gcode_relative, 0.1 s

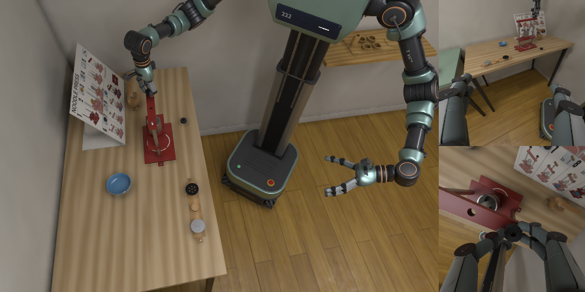R 469 -464 271, -1 0 -100, -36 -93 0, 19, tips 0 -18 144, 12 18 146, -12 19 147. L 445 300 255, 29 -86 -41, -96 -27 -11, 126, tips 0 75 145, 12 -74 147, -12 -74 147. Base. Camera 1066 151 1152, -49 -23 -84, -49 87 5

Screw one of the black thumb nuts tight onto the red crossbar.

T1 G91 G1 X0.4 Y-0.6 Z0.4 A-0.1 B-0.1 C-11.6 S4.4
